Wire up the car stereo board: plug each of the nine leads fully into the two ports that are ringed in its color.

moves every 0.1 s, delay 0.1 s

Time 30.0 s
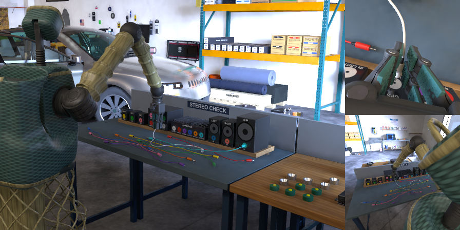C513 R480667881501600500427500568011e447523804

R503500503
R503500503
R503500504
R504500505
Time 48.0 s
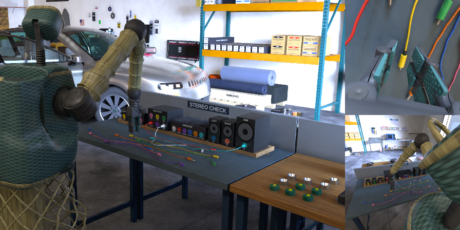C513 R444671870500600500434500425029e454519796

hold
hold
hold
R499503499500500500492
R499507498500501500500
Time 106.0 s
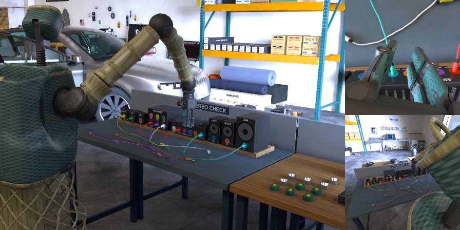C513 R524648828501600500458500591030e488513745

R471490502499519500500
R471495503499519500500e476485513
R470500504500519501500
R470504505500519501500
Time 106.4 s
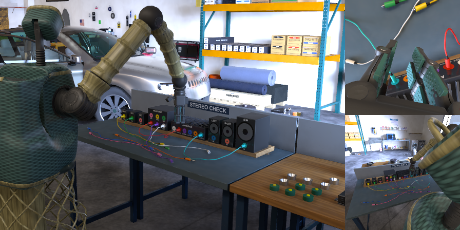C513 R512645829501600500487500599030e476504751

R470508505500519500500
R471511506500519500500
R473514505500519500500
R476517503500519500500
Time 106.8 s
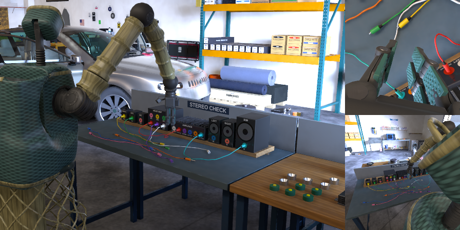C513 R499649832501600500516500599030e465500760

R479520503500519501500
R480522504500519501500
R482524504500519500500e489509525
R483526503500518500500
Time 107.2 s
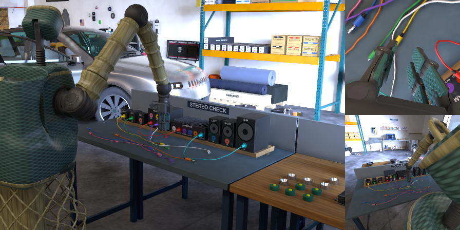C513 R490658833500600500544500590030e457502772

R486526502500518500500
R489524501500516500500
R492517501501512500500
R495510500501507500500
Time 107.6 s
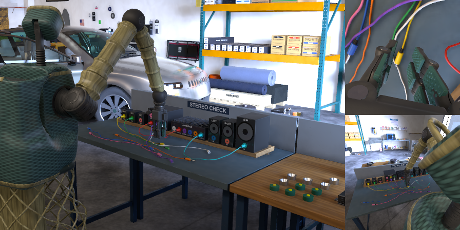C513 R484669834500600499565501576030e453507783

R498504500500503500500
R499501500500501500500
hold
hold
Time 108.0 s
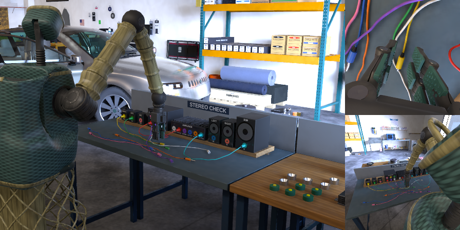C513 R483671834500600500569500572030e452508785

hold
hold
R500499500
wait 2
R500500500500500500492
R500503500
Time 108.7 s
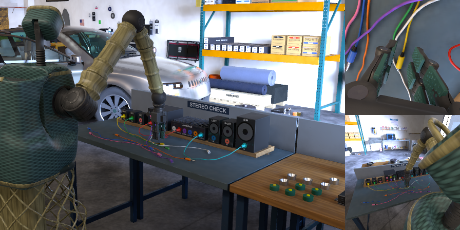C513 R483671834500600500569500572030e453508785

R501507500500499500500
R501513500
R501517500500498500500
R501514500
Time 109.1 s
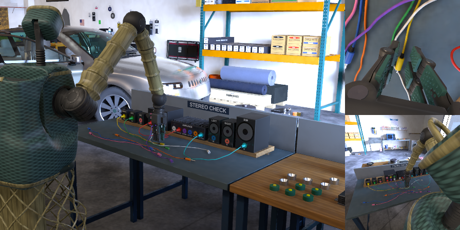C513 R484674834500600500568500573022e454510787

R500509500
hold
R499501500
hold
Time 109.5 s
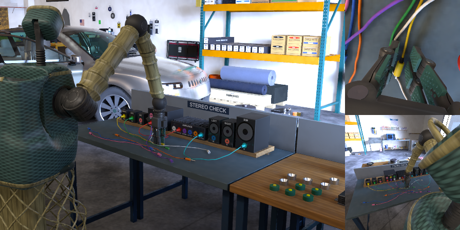C513 R484678834500600500567500574022e456513789

R500500500500500500478
hold
hold
hold
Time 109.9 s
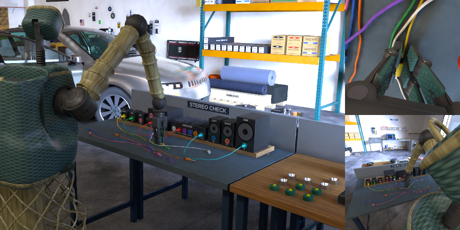C513 R484678834500600500567500574012e456513789

hold
hold
R499498502
R498494505
R497488509500494500500
